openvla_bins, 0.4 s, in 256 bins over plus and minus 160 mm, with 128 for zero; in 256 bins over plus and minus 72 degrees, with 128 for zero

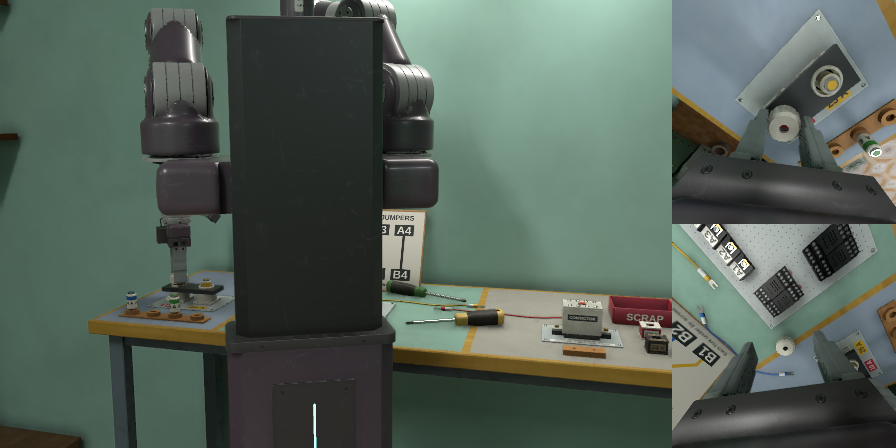R -112 43 1558, 0 99 15, -69 11 -72, 72. L -361 118 1585, 1 99 15, 33 14 -93, 41. Base. Camera 416, -1 -99 -15

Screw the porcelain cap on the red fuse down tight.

128 128 128 128 128 128 195 128 128 128 129 212 141 97 128 128 128
